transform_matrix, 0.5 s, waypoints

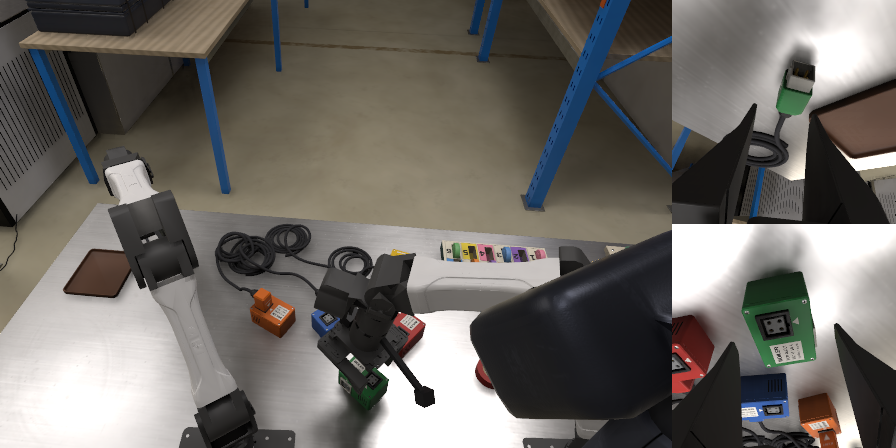R 162 65 79, 12 14 -98, -74 68 1, 75. L 471 554 66, 30 17 -94, -58 82 -4, 41. Camera -239 135 817, 73 1 -68, 2 -100 2
right matrix: -0.667 -0.736 0.120 0.162 -0.721 0.677 0.143 0.065 -0.187 0.009 -0.982 0.079; gripper: 0.075
left matrix: -0.758 -0.577 0.303 0.471 -0.552 0.816 0.172 0.554 -0.347 -0.037 -0.937 0.066; gripper: 0.041

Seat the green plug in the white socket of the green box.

right matrix: -0.677 -0.728 0.112 0.155 -0.718 0.686 0.117 0.055 -0.162 -0.002 -0.987 0.075
left matrix: -0.786 -0.531 0.316 0.475 -0.486 0.847 0.214 0.568 -0.381 0.015 -0.924 0.064
